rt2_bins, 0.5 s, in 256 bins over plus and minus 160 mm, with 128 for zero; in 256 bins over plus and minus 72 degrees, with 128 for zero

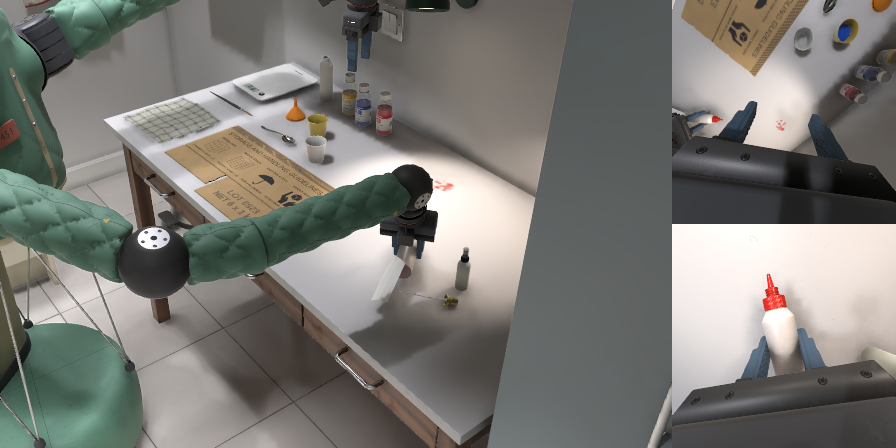R 978 61 33, 1 30 -95, 100 -2 0, 37. L 802 390 308, -2 -2 -100, 18 98 -2, 73. Camera 1091 -1216 1014, -17 80 -58, 98 21 1

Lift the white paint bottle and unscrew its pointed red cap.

0 106 122 168 143 128 124 178 140 61 132 118 127 61 154
